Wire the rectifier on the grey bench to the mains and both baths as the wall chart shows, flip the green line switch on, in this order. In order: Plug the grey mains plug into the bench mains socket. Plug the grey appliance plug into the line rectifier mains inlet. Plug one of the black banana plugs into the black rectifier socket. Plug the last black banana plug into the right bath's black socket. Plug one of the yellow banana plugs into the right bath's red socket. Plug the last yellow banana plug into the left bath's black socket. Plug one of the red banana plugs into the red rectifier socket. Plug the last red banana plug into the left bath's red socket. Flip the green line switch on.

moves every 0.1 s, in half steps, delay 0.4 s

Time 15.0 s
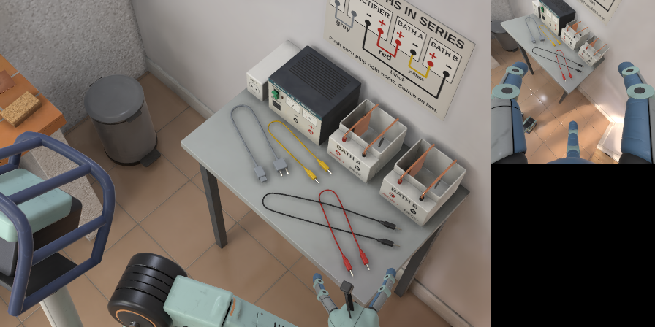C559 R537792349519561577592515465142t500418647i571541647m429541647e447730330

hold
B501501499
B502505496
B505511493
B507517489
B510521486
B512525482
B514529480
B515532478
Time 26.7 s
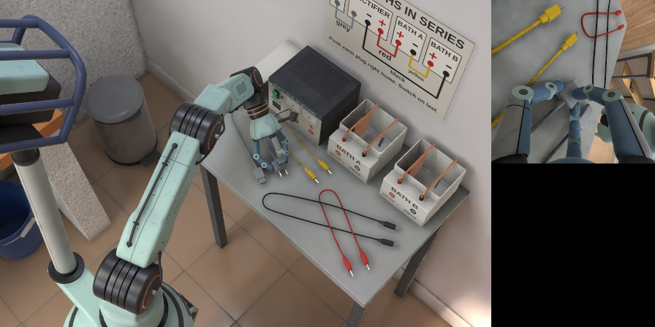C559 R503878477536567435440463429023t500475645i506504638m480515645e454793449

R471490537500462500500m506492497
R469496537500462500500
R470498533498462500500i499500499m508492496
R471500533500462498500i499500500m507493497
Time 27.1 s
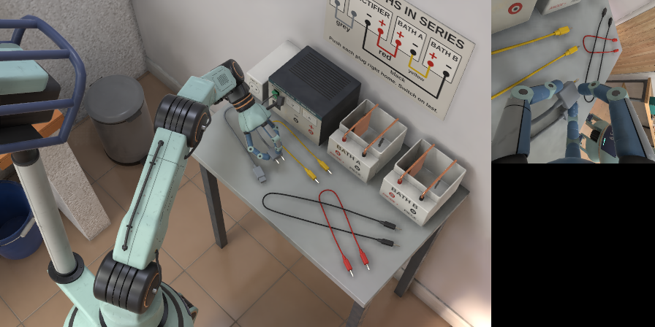C559 R499868482552566446461463416032t500473646i515509643m476513646e447781447

R471500533500462498500
R472500531500462500500i500500501
R474500530500462500500
R474500530500460500500
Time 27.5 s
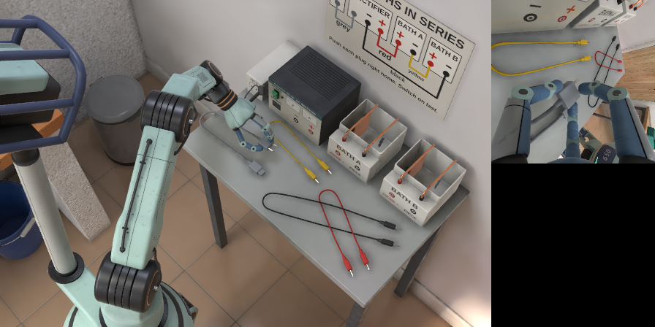C559 R493868490566565463486462409032t500473646i516509643m476513646e440776446

R474500530500462500500
R474500530500462500500t500508497i498499498m509492496
R476500530500462498500t500506498i500500499m507493497
R474500530500462498500
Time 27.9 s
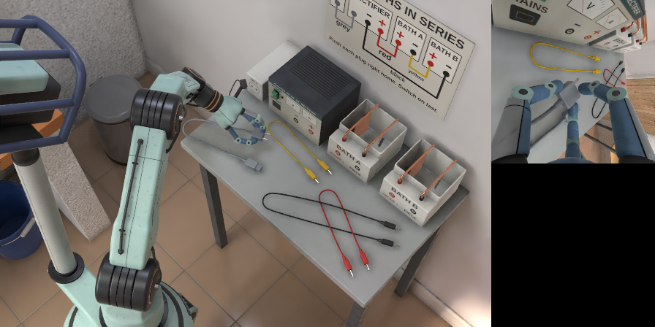C559 R488868498575564483512462408032t500473646i516509644m476513646e435771445

R474500532500460500500
R473500534502460500500
R474500532502462500500t500508497i499499499m508491496
R473500534500462500500t500507498i499500500m507492497
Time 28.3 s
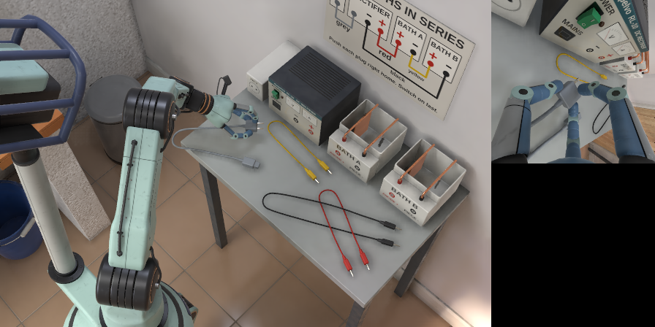C559 R483868505577563505537461415031t500474646i515509643m477514646e432767442

R473500536500462500500t500506498i501500501m506493497
R475504538502462500500i500500501m507492497
R476508540502462500500t500507498
R486516544502464498500t500508497i497498499m509491496
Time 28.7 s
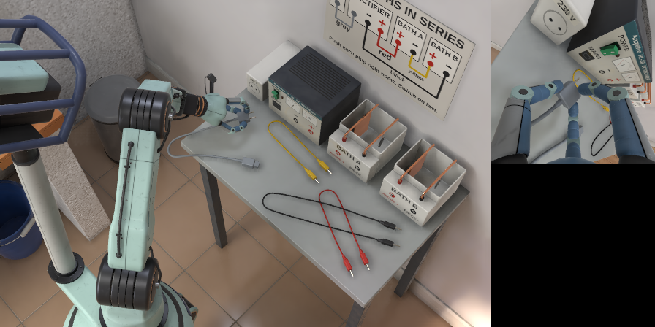C559 R477868513573563527560461430031t500474646i515509642m477514646e431764440

R494524542502468498500t500510496i496497498m511490495
R502524533500480500500t500512496i494497497m513489494
R508520522500490502500t500513494i494497496m514487492
R508512510t500511496i498499499m511487494
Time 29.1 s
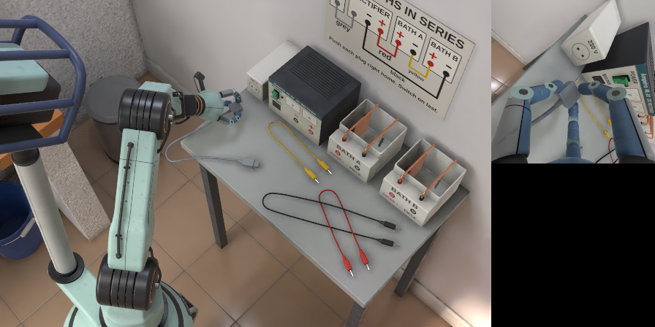C559 R471868522563562547577461449031t500474646i515509643m477514646e431762439

Rt500505498i506503503m504489497
Rt500504499i508504504m503490498
hold
Rt500506498i502502501
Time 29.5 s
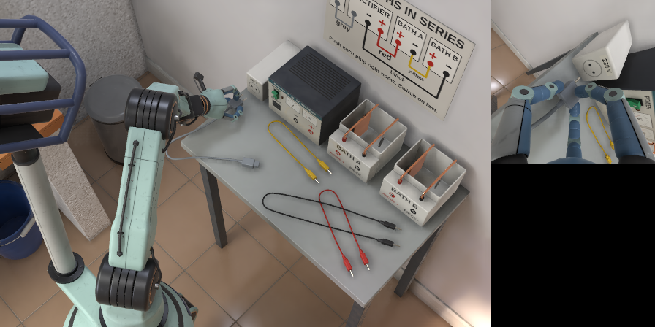C559 R471873529556562555583461459025t500475645i509505640m479516646e433766442

R502500502
R510496510497496506500
R521490518492492513500
R525488519491490515500t500507497i499499499m506492496
